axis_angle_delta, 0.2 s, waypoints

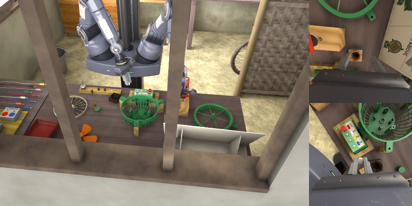R 268 60 117, 12 24 -96, 90 -44 0, 17. L 465 339 92, 0 0 -100, 100 0 0, 65. Base. Camera 1465 325 1085, -73 -7 -68, -10 99 1

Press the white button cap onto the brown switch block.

right position: 0.0 -0.3 0.0; rotation: 1.00 -0.07 -0.05 0.2; gripper: 0.7
left position: 0.0 -0.3 0.1; rotation: 1.00 -0.06 -0.01 0.2
base: 0.0 1.7 0.0
